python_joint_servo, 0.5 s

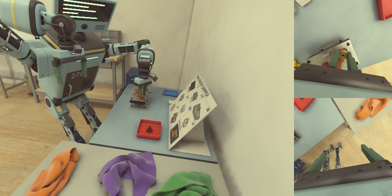R joints 12 135 34 115 133 -81 42, 407 -288 294, 0 0 -100, 0 -100 0, 110. L joints 131 24 -105 90 102 -79 47, 537 98 102, 0 -1 -100, -29 -96 1, 24. Torso joints 388. Base. Camera 988 -684 531, -42 79 -45, 87 50 7
right.servo_j([0.201, 2.356, 0.598, 1.999, 2.321, -1.415, 0.726])
right.gripper.move(0.110)
left.servo_j([2.284, 0.413, -1.841, 1.577, 1.775, -1.386, 0.829])
left.gripper.move(0.024)
torso.move(0.388)
base.move(0.000, 0.000, 0.000)

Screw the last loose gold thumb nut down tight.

right.servo_j([0.198, 2.357, 0.598, 2.000, 2.320, -1.413, 0.726])
left.servo_j([2.235, 0.422, -1.777, 1.568, 1.734, -1.434, -0.290])
left.gripper.move(0.014)
